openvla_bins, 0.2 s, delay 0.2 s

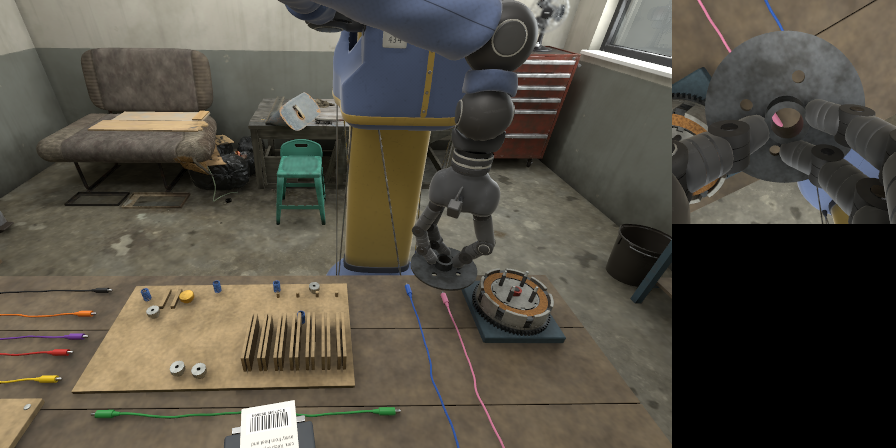R 209 58 651, -2 82 57, -85 -31 43, 15, tips 0 -21 176, 15 23 178, -15 8 177. Base. Camera 579, 1 -82 -57

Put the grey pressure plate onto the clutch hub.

165 128 132 128 128 128 0 128 128 128 128 128 128 128 128 128 128 128 128
